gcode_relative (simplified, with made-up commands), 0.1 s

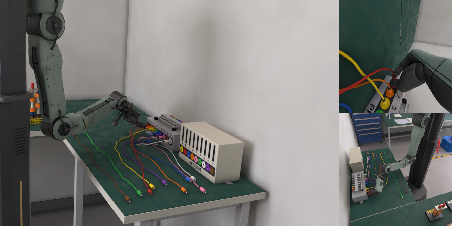R 676 -12 50, 69 -43 -58, 46 88 -12, 0, tips 20 45 148, 22 70 151, 8 55 75, -14 53 67. Base. Camera -918 -1265 663, 80 54 -26, 58 -81 8

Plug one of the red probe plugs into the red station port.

M100 (middle) 0.0 -0.2 1.2
M100 (ring) 0.0 -1.2 0.3
